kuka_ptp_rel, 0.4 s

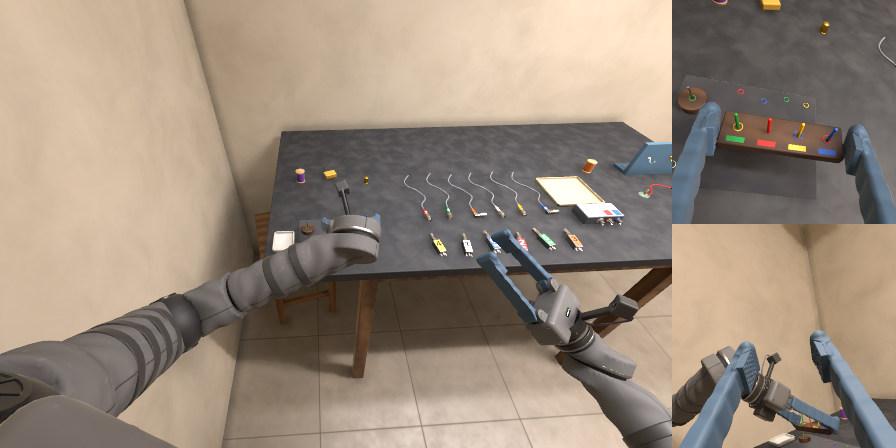R joints 16 40 -35 97 -18 59 -141, 513 -113 238, 30 79 53, 94 -35 0, 50. L joints 35 24 -49 107 29 -108 -76, 646 179 90, 76 25 -60, 36 -93 7, 116. Camera 98 27 631, 68 24 -69, 33 -94 0

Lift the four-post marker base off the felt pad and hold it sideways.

L: PTP_REL {A1 0.16, A2 0.67, A3 7.33, A4 11.71, A5 14.58, A6 4.25, A7 -1.56}
L: GRIP(100.0)
